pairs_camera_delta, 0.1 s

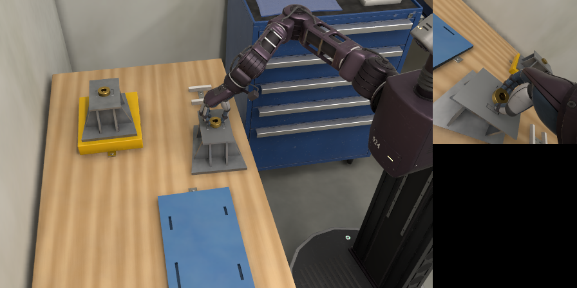R -2 -69 1370, -2 73 68, -99 8 -11, 27, tips 12 19 105, 18 60 105, 4 59 105, -11 54 102, -23 56 92. Base. Camera 1041, 2 -70 -71

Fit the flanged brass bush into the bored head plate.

position x=-1 y=+0 z=+0 rotation rx=+0.0 ry=+0.1 rz=-0.1 grip=-15 thumb thumb_x=+2 thumb_y=+20 thumb_z=-5 index index_x=-1 index_y=-13 index_z=-3 middle middle_x=+0 middle_y=-7 middle_z=-2 ring ring_x=+0 ring_y=+1 ring_z=+0 little little_x=+0 little_y=+0 little_z=+0 | base forward=+0 left=+0 turn_left=+0.0
